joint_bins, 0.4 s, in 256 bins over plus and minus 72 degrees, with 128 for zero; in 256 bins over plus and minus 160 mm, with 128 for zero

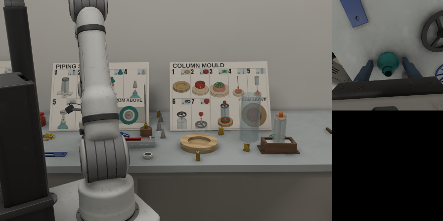R joints -73 19 128 0 33 119, 177 385 873, 0 0 -100, 72 70 0, 71. Torso joints 448. Base. Camera -260 -798 1405, 51 81 -30, 84 -54 -1

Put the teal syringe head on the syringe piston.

128 128 128 128 128 128 109 128 128 128 128
